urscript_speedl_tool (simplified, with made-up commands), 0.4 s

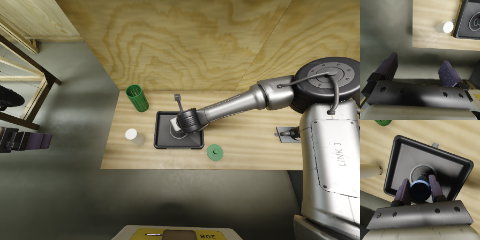R -7 538 235, -23 89 38, 88 2 48, 41. L -404 306 83, 4 97 23, 99 -2 -12, 94. Base. Head 2 66. Camera 714, 0 91 41, 100 0 0

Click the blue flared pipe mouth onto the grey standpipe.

right: speedl(in_tool([-0.006, -0.002, 0.015, 0.00, 0.00, 0.00]), a=5)
right: rq_move(178)
left: speedl(in_tool([0.000, 0.000, 0.000, 0.00, 0.00, 0.00]), a=5)
left: rq_move(0)
set_base([0.000, 0.000, 0.000])
set_head([0.00, 0.00])
